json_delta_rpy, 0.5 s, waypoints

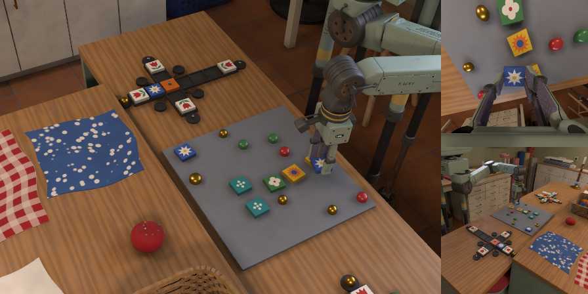R 594 195 62, 0 0 -100, -53 -85 -1, 39. Camera 1446 625 1054, -52 -45 -73, -70 72 5

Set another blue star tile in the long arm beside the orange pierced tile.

{"arm": {"position": {"x": -0.3, "y": -195.6, "z": 8.9}, "rotation": {"roll": -0.4, "pitch": 0.2, "yaw": 7.1}, "grip": 0.25}}
